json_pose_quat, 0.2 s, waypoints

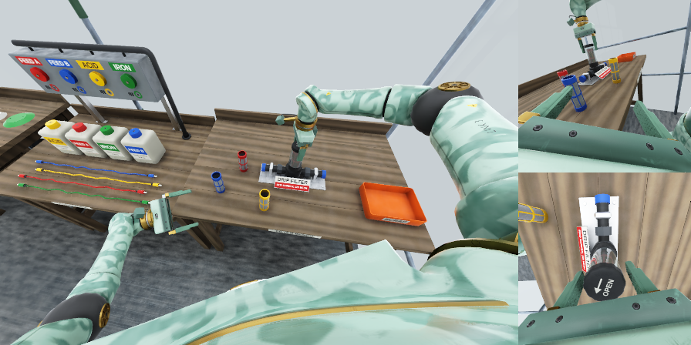R 531 -305 164, 1 0 -100, 97 -23 1, 73. L 441 137 84, 5 -100 -7, -90 -2 -44, 110. Base. Camera 110 -21 658, 58 -17 -80, -28 -96 0
{"right": {"position": [0.531, -0.305, 0.164], "rotation": [0.001, 0.785, 0.620, 0.003], "gripper": 0.073}, "left": {"position": [0.441, 0.137, 0.084], "rotation": [0.347, 0.404, -0.610, 0.587], "gripper": 0.110}, "base": [0.000, 0.000, 0.000]}

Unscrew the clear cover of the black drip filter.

{"right": {"position": [0.530, -0.305, 0.164], "rotation": [0.002, 0.911, 0.412, 0.002]}}
